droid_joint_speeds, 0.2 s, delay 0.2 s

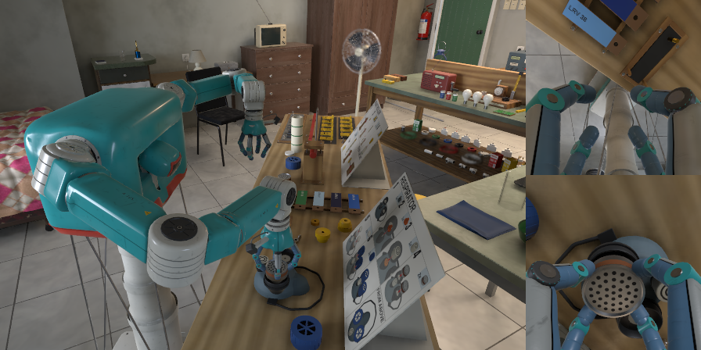R joints 69 43 -70 97 78 -86 -33, 457 -156 99, -1 1 -100, -17 99 1, 50, tips 0 -31 123, 32 0 122, 0 32 123, -32 0 122. L joints 65 75 -52 133 -83 94 62, 334 270 224, -1 -1 -100, 98 -17 -1, 47, tips 0 30 123, 30 0 123, 0 -30 123, -30 0 123. Torso joints 454. Base. Camera 536 -865 707, -14 89 -44, 99 14 -2

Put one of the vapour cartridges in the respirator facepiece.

[0.00, -0.01, -0.12, -0.06, -0.01, 0.12, -0.02, 0.72, 0.000, 0.000, 0.000, 0.000, 0.000, 0.000, 0.000, 0.000, 0.000, 0.000, 0.000, 0.000, 0.00, 0.00, 0.00, 0.00, 0.00, 0.00, 0.00, 0.63, 0.000, 0.000, 0.000, 0.000, 0.000, 0.000, 0.000, 0.000, 0.000, 0.000, 0.000, 0.000, 0.001, 0.000, 0.000, 0.00]
